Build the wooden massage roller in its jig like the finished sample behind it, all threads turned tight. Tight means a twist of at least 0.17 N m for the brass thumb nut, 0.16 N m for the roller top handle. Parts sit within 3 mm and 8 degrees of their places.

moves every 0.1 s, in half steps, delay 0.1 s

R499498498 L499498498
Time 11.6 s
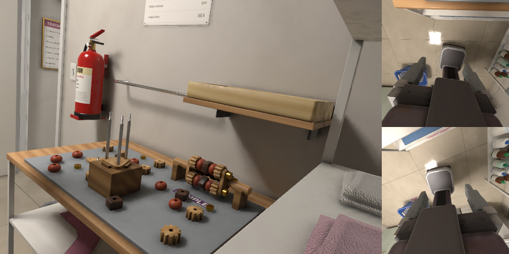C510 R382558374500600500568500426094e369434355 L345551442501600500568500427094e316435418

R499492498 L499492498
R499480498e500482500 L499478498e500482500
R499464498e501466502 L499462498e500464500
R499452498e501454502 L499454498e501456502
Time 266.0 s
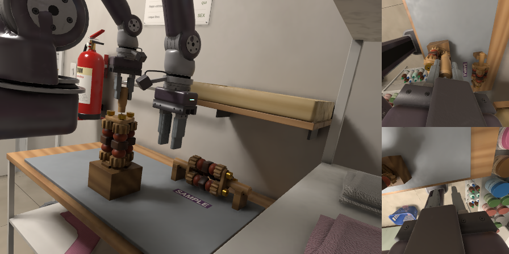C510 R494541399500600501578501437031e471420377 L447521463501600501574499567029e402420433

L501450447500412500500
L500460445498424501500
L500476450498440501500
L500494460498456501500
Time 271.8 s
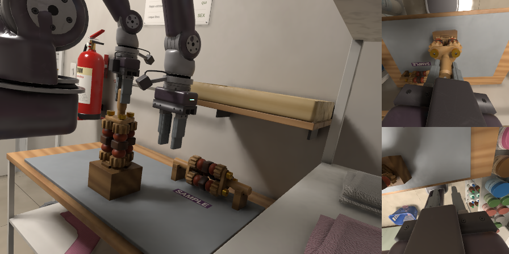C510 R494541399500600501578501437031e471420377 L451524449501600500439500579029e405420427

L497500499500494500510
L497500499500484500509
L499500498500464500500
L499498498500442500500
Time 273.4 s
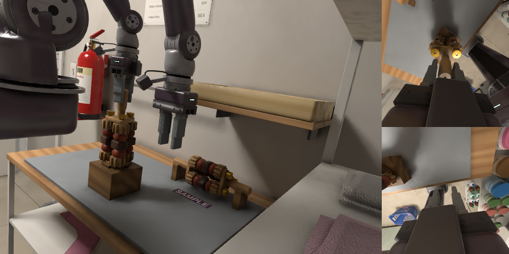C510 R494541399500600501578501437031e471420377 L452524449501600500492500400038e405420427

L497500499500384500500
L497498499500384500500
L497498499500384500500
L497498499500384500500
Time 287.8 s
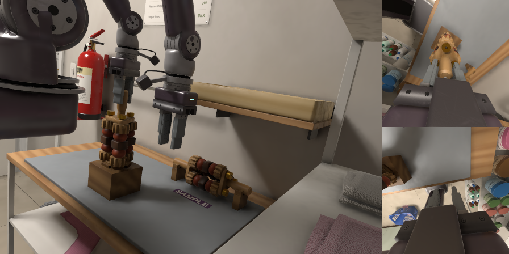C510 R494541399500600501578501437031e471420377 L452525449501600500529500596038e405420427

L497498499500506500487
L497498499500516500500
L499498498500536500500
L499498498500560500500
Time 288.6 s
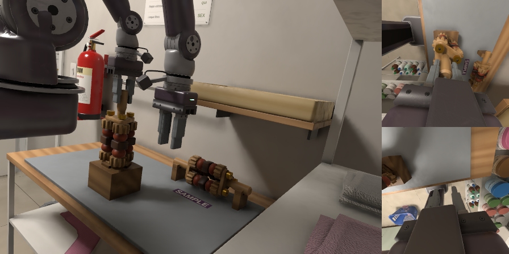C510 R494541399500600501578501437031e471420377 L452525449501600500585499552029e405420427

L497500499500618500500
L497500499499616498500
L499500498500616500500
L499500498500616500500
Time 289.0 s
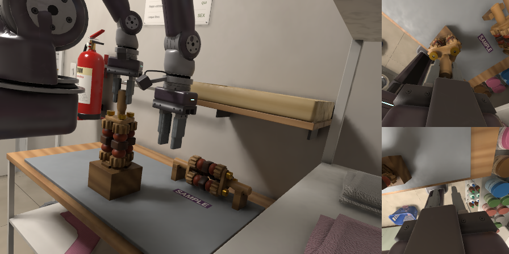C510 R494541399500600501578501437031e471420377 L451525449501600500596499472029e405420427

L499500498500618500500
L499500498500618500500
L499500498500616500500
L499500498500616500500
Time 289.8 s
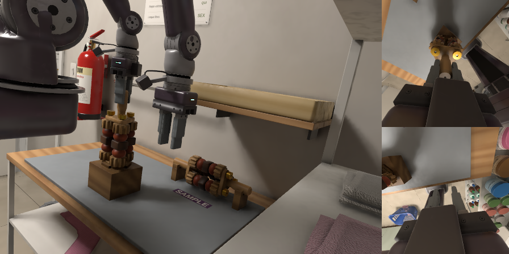C510 R494541399500600501578500437031e471420377 L452525449501600500461501408029e405420427

L499500498500618500500
L499500498500618500500
L499500498499616498500
L496500498499616498500
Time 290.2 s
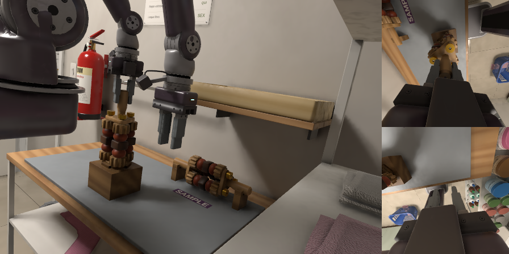C510 R494541399500600501578500437031e471420377 L452525449501600500405501468029e406420427

L498500497500616500500
L499500498500618500500
L499500498500618500500
L497500499500610500500
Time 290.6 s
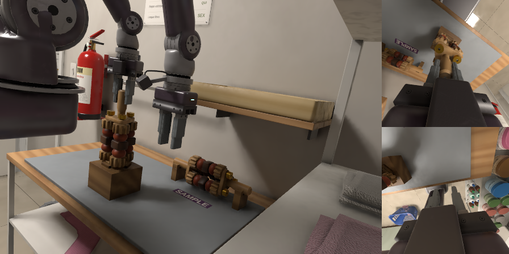C510 R494541399500600501578500437031e471420377 L452525449501600500413500549029e406420428

L498500497500570500500
L499500498500528500500
hold
hold
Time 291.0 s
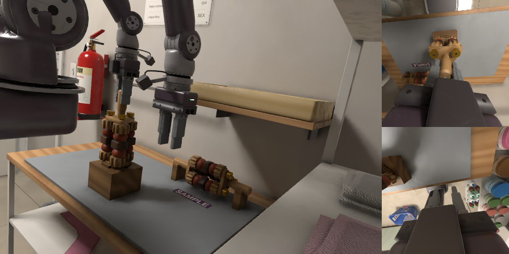C510 R494541399500600501578500437031e471420377 L452525449500600500441500581029e406420428

L496500498500494500510
L497500499500484500509
L499498498500464500500
L499498498502440499500
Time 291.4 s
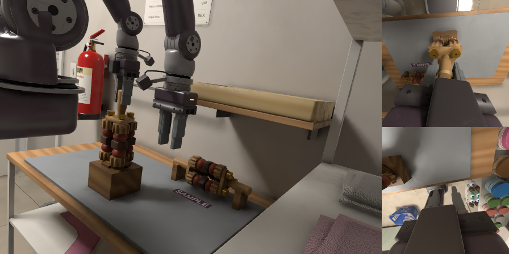C510 R494541399500600501578501437031e471420377 L452525449500600500435500576038e406420428

L497498499502414499500
L496498498500394500500
L497498499500386500500
L497498499500384500500
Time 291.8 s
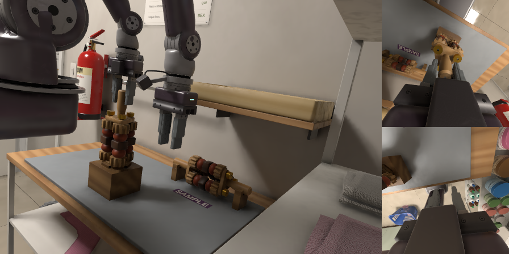C510 R494541399500600501578501437031e471420377 L452525448501600500402501521038e406420427

L497498499500384500500
L499498498500384500500
L499498498500382500500
L496498498500384500500
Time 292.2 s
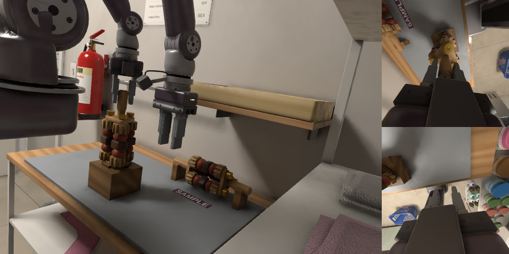C510 R494541399500600501578501437031e471420377 L452525449501600500419501441038e406420428

L496500498500384500500
L497500499500384500500
L497498499500382500500
L497498499500382500500
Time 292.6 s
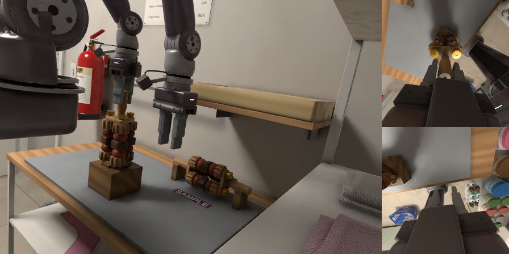C510 R494541399500600501578501437031e471420377 L452525449501600500490500401038e405420428

L499498498500382500500
L499498498500384500500
L497498499500384500500
L496498498500384500500
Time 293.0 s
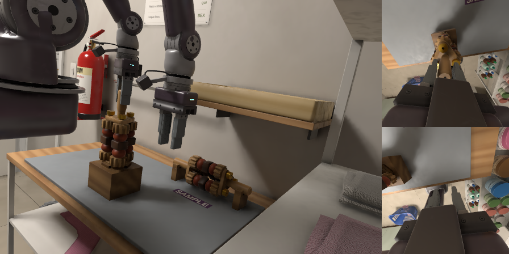C510 R494541399500600501578501437031e471420377 L452525449501600500568499426038e406420428

L496498498500382500500
L497498499500382500500
L497498499500382500500
L499498498500384500500
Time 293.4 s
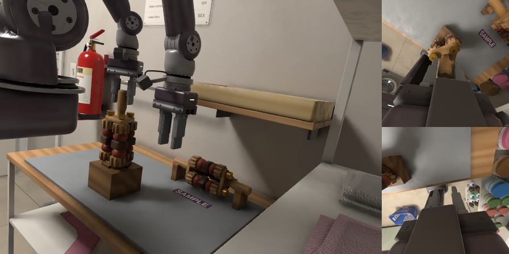C510 R494541399500600501578501437031e471420377 L452525449501600500600499502038e406420428

L499500498500384500500
L497500499502382499500
L496498498502382499500
L496498498500392500500
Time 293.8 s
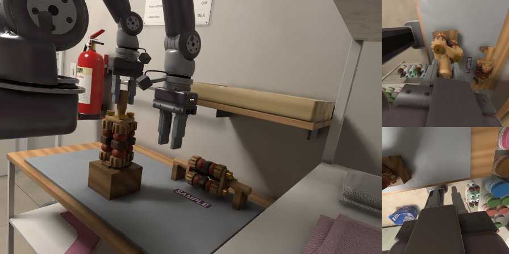C510 R494541399500600501578501437031e471420377 L452525449501600500565499576038e405420427

L499498498500430500500
L499498498500472500500
L497498499
hold
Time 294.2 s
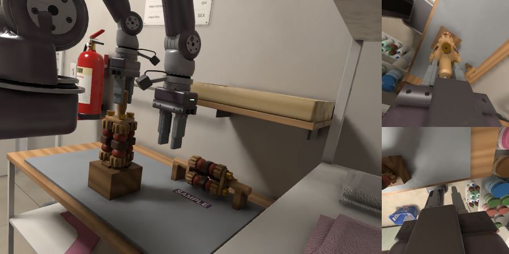C510 R494541399500600501578501437031e471420377 L452525448501600500528500596038e406420427

L497498499500502500484
L499498498500506500500
L499498498500514500500
L497498499500536500500
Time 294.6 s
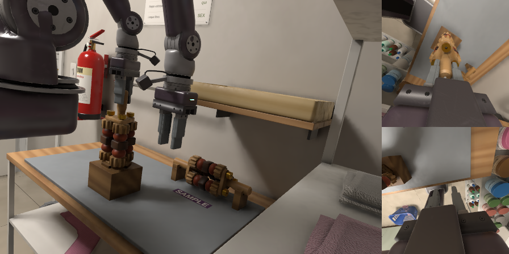C510 R494541399500600501578501437031e471420377 L452525449501600500531500595029e406420428

L497500499500560500500
L497500499500586500490
L499500498500606500500
L499500498500616500500
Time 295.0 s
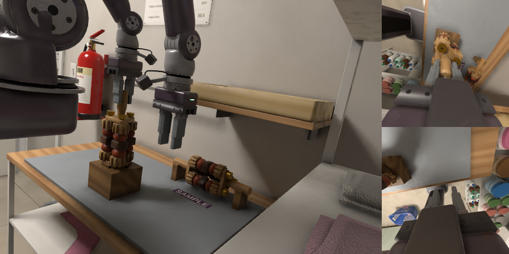C510 R494541399500600501578501437031e471420377 L452525449501600500572499569029e406420427

L497500499500618500500
L497500499499618498500
L499500498500618500500
L499500498500618500500
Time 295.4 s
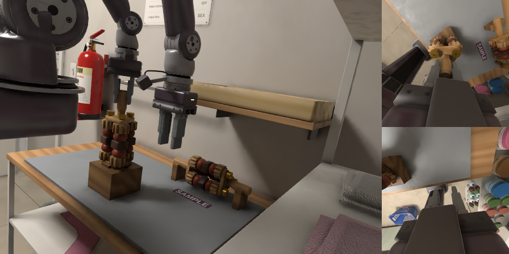C510 R494541399500600501578501437031e471420377 L451525449501600500600499492029e406420427

L499500498500620500500
L497500499500620500500
L499500498500620500500
L499500498500618500500
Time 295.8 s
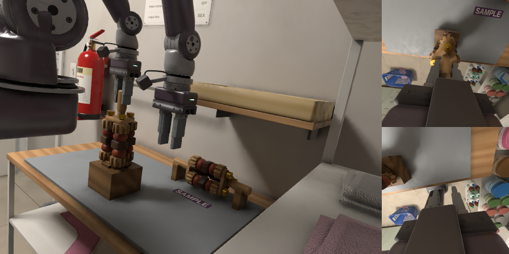C510 R494541399500600501578500437031e471420377 L451525449501600500559500419029e405420427

L499500498500618500500
L499500498500618500500
L499500498500618500500
L499500498500618500500
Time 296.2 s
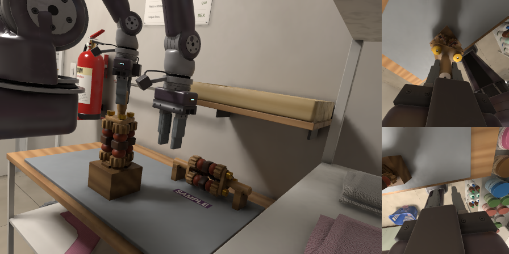C510 R494541399500600501578500437031e471420377 L452525449501600500478501402029e406420427

L499500498500618500500
L499500498500620500500
L499500498500620500500
L499498498500620500500
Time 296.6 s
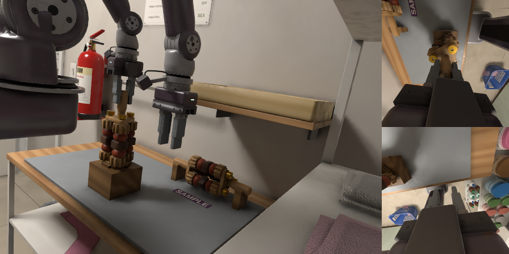C510 R494541399500600501578501437031e471420377 L452525449501600500412501452029e406420428

L497498499500612500500
L497498499500574500500
hold
hold
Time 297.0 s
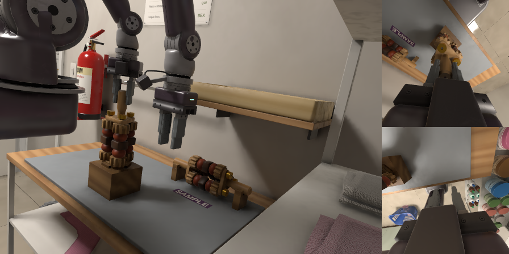C510 R494541399500600501578501437031e471420377 L452525449501600500401501513029e406420427

hold
L499498498500502500540
L499498498500502500540
L497498499500502500533
